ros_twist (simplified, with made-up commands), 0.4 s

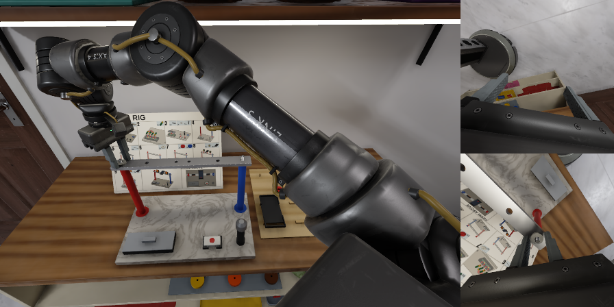R 653 -89 253, 0 0 -100, -41 91 0, 29. L 354 411 235, 0 0 -100, 89 46 0, 110. Base. Head -38 38. Camera 118 -53 625, 61 -49 -62, -62 -78 0

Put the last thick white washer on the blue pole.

right_twist: {linear: {x: -0.030, y: -0.030, z: 0.055}, angular: {x: -0.04, y: -0.05, z: 0.00}}
right_gripper: {position: 0.029}
left_twist: {linear: {x: 0.000, y: 0.000, z: 0.000}, angular: {x: 0.00, y: 0.00, z: 0.00}}
left_gripper: {position: 0.110}
cmd_vel: {linear: {x: 0.000, y: 0.000}, angular: {z: 0.000}}
head: {pan: 0.00, tilt: 0.00}
